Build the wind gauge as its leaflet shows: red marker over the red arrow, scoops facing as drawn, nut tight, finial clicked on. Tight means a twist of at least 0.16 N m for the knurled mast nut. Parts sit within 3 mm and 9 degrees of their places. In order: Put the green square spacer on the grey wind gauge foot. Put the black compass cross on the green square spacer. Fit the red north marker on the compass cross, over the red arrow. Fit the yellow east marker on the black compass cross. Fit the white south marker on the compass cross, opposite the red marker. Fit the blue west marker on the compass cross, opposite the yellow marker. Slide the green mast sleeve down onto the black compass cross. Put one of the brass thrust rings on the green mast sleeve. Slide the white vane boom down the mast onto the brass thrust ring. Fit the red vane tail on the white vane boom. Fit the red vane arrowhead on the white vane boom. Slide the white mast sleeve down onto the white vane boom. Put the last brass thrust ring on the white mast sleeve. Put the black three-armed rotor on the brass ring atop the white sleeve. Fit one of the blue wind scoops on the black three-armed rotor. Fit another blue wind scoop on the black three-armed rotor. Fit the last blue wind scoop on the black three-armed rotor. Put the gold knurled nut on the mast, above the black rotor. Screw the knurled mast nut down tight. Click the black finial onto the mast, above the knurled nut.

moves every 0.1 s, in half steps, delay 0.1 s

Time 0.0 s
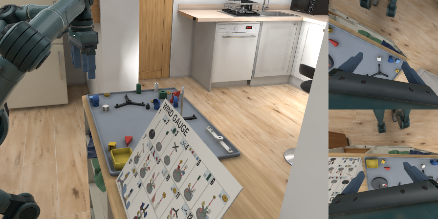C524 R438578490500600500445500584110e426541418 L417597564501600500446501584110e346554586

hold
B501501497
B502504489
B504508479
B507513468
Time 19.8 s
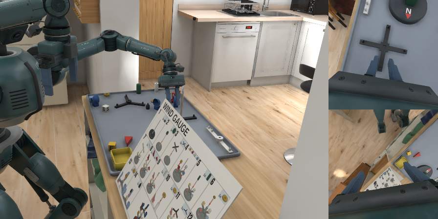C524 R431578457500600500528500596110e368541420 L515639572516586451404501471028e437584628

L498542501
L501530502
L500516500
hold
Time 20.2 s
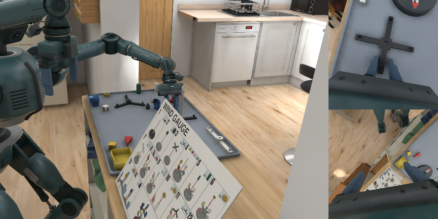C524 R431578457500600500528500596110e368541420 L515648572516586452404501471028e438587628

L500502500
L500502500501500502472
hold
L501502502500500500500
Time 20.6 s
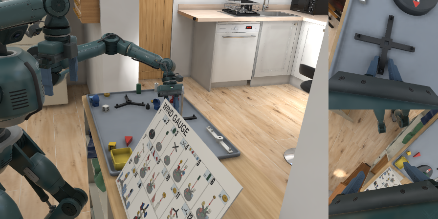C524 R431578457500600500528500596110e368541420 L515649572515586452404501471023e438587628

L500502500
L500498500
L500480500
L500458497
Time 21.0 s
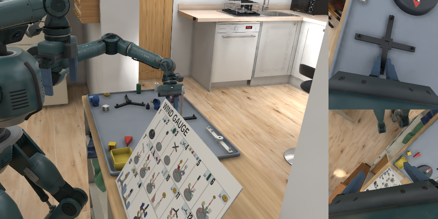C524 R431578457500600500528500596110e368541420 L515649572515586452404501471015e438587628

L500430493
L501412484
L501402467e503458483
L499402451500498500500e506450474
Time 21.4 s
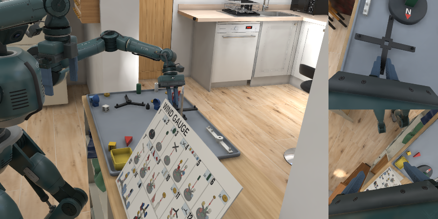C524 R431578457500600500528500596110e368541420 L515635571515586452404501471015e438583628

L498404442
L499408441
L500408438
L500408438
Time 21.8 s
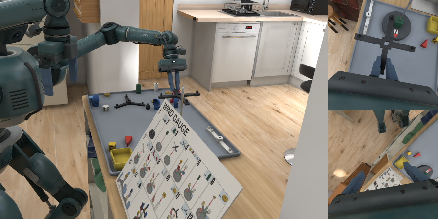C524 R431578457500600500528500596110e368541420 L514614559516586452405501470015e440573621

L499410434
L498414430
L500422421500498500500e511458430
L499434414e511462423
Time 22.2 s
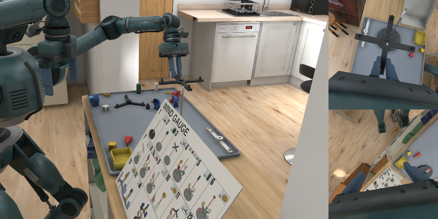C524 R431578457500600500528500596110e368541420 L514594545516586452405501470015e443564609

L499462410e511476427
L499490414
L501508433497500500500
L501514457
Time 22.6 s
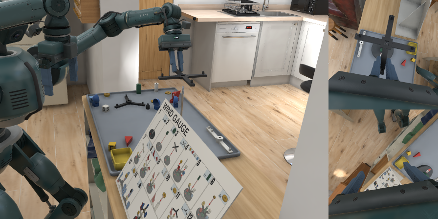C524 R431578457500600500528500596110e368541420 L513585526516587452405500469015e445559593

L500510483
hold
hold
L500500500
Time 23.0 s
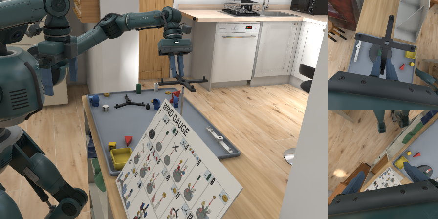C524 R431578457500600500528500596110e368541420 L513587520516586451405500469015e447559590

hold
L500506500
L498512501
L500516503
